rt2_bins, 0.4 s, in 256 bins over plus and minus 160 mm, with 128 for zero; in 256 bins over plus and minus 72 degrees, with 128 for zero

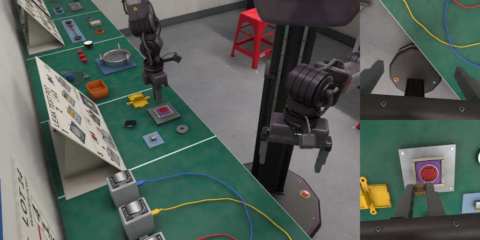R 108 -451 874, 0 0 -100, 74 68 0, 18. L 444 0 989, 0 0 -100, 0 -100 0, 110. Base. Camera 971 -82 1517, -74 -25 -63, -28 96 -5

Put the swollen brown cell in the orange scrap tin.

0 107 60 132 128 128 128 224 128 128 128 128 128 128 0 128 128 128
